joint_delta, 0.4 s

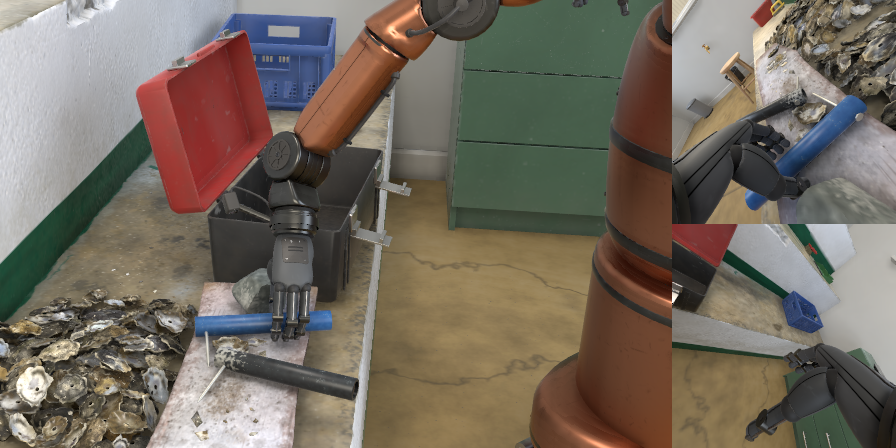R joints -3 28 -6 143 24 -33 -33, 399 -162 395, 0 0 -100, 100 0 0, 81, tips 13 -10 103, 18 89 104, 3 90 105, -11 90 102. L joints 50 92 -13 39 130 -48 -36, 302 617 62, 12 8 -99, 86 -50 6, 46, tips 13 -10 105, 18 -68 105, 3 -69 105, -11 -68 102. Torso joints 19. Camera -572 1277 667, 70 -60 -39, -64 -76 3

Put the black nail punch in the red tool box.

R500501500500499499501500 L458381452683500560526501t500500500i500500500m500500500r500500500
